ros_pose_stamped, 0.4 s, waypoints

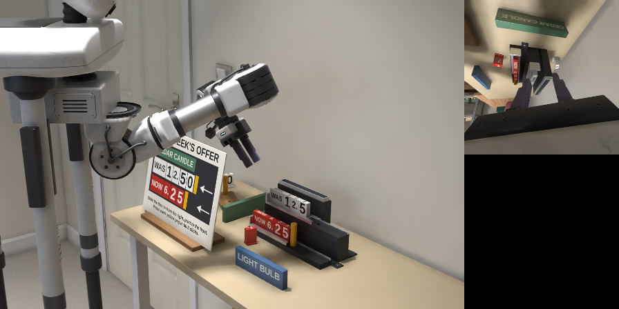R 558 324 177, 53 -25 -81, 41 91 -1, 42. Base. Camera 559 -1395 753, -3 95 -31, 100 3 0
pose: {position: {x: 0.5585, y: 0.3238, z: 0.1774}, orientation: {x: 0.199, y: 0.930, z: -0.069, w: 0.302}}
gripper: {position: 0.0420}
base: {forward: 0.0000, left: 0.0000, turn_left: 0.000}

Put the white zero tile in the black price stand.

pose: {position: {x: 0.5173, y: 0.4427, z: 0.1490}, orientation: {x: -0.014, y: 0.951, z: 0.004, w: 0.308}}
base: {forward: 0.0000, left: -0.0001, turn_left: 0.000}
